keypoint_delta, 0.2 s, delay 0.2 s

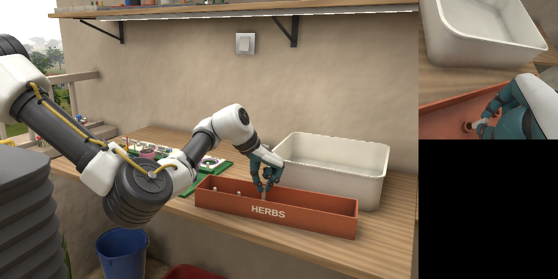R 145 405 811, -1 100 0, 96 1 29, 0, tips 15 36 124, 16 56 125, 7 45 63, -10 42 56, -22 41 51. Base. Camera 479, 0 31 95, 100 1 0

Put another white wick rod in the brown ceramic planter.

R500505500501500500501500500t501509497i501492497m500499500r500500500l500500500
